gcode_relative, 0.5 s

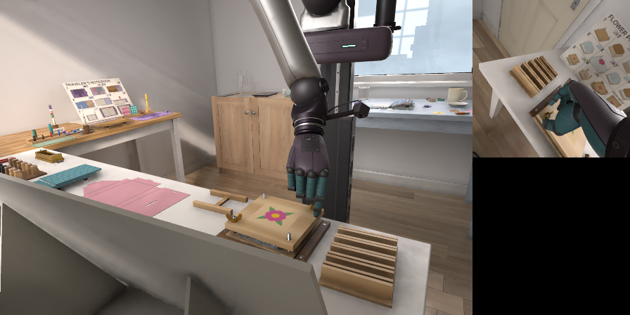R 451 83 54, 0 0 -100, 96 27 0, 18, tips 13 24 125, 15 69 126, 7 44 74, -10 41 66, -21 39 60. Base. Camera 974 199 331, -83 -46 -31, -46 88 -6

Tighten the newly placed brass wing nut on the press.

G91 G1 X28.8 Y-9.3 Z-0.3 A0.0 B0.0 C0.0 S9.1
M100 (thumb) 2.4 0.8 0.1
M100 (base) -0.3 0.0 0.0
